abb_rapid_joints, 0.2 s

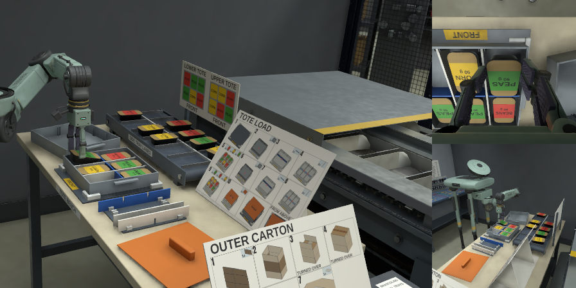R joints -51 108 61 140 -124 -94 -95, 462 -115 907, 0 0 -100, -1 100 0, 58. Torso joints 563. Base. Camera -78 -1677 1549, 54 77 -34, 84 -54 9
MoveAbsJ [-51.0,107.6,60.5,139.8,-123.8,-94.1,-95.2], vmax, fine, tool0;
g_MoveTo 57.7;
Set_torso [563.2];
Set_base [0.0,0.0,0.0];

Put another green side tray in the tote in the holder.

MoveAbsJ [-50.9,106.9,62.3,140.9,-121.9,-93.1,-95.3], vmax, fine, tool0;
g_MoveTo 53.8;
